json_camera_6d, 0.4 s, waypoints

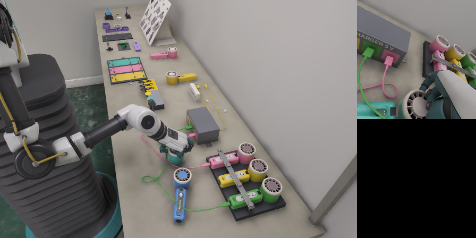R -8 122 903, -1 68 73, 100 -1 3, 36, tips 15 11 113, 16 81 113, 6 44 65, -10 41 57, -22 41 52. Base. Camera 729, 1 -75 -66
{"arm": {"position": [-0.008, 0.122, 0.903], "rotation": [-0.025, -0.732, 0.681, 1.000, -0.009, 0.027], "gripper": 0.036, "thumb": [0.015, 0.011, 0.113], "index": [0.016, 0.081, 0.113], "middle": [0.006, 0.044, 0.065], "ring": [-0.010, 0.041, 0.057], "little": [-0.022, 0.041, 0.052]}, "base": [0.000, 0.000, 0.000]}

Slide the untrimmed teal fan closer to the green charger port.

{"arm": {"position": [-0.010, 0.115, 0.910], "rotation": [-0.025, -0.733, 0.680, 1.000, -0.008, 0.027], "gripper": 0.022, "thumb": [0.016, 0.024, 0.111], "index": [0.017, 0.069, 0.111], "middle": [0.006, 0.045, 0.062], "ring": [-0.010, 0.043, 0.056], "little": [-0.021, 0.041, 0.051]}, "base": [0.000, 0.000, 0.000]}
